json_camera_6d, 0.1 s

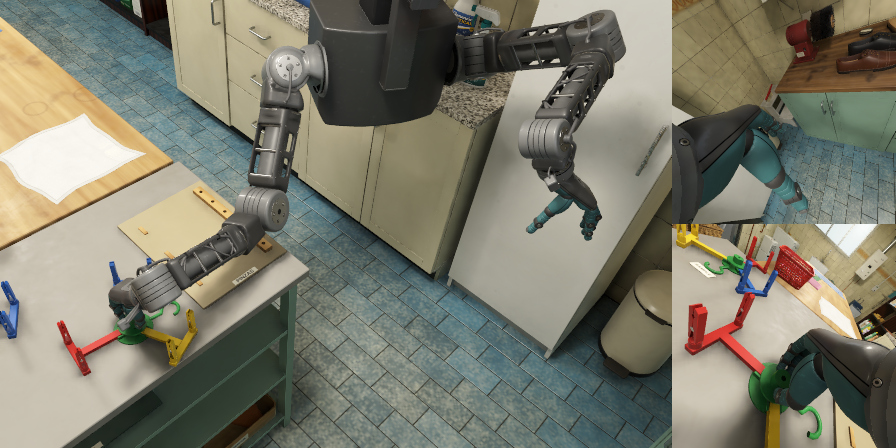R -440 206 1307, -8 68 73, -77 -51 39, 23, tips 13 28 123, 24 66 125, 6 66 125, -10 43 57. L 443 13 1198, -15 74 66, -99 -9 -12, 96, tips 15 12 123, 21 -106 124, 4 -106 125, -13 -107 122. Base. Camera 1149, 8 -69 -72
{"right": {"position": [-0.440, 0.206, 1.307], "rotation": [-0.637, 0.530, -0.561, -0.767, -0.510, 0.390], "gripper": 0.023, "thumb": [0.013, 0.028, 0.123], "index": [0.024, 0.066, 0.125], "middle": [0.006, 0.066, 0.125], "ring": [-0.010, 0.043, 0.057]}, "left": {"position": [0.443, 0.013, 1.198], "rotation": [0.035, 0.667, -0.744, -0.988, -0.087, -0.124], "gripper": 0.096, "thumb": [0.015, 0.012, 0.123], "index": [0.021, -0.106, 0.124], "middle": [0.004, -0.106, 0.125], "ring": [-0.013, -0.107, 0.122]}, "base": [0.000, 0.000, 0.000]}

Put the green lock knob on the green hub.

{"right": {"position": [-0.439, 0.208, 1.310], "rotation": [-0.635, 0.545, -0.547, -0.770, -0.503, 0.392], "gripper": 0.022, "thumb": [0.013, 0.027, 0.123], "index": [0.024, 0.067, 0.125], "middle": [0.006, 0.066, 0.125], "ring": [-0.010, 0.043, 0.057]}, "left": {"position": [0.445, 0.013, 1.199], "rotation": [0.035, 0.668, -0.743, -0.989, -0.086, -0.123], "gripper": 0.096, "thumb": [0.015, 0.012, 0.123], "index": [0.021, -0.106, 0.124], "middle": [0.004, -0.106, 0.125], "ring": [-0.013, -0.107, 0.122]}, "base": [0.000, 0.000, 0.000]}
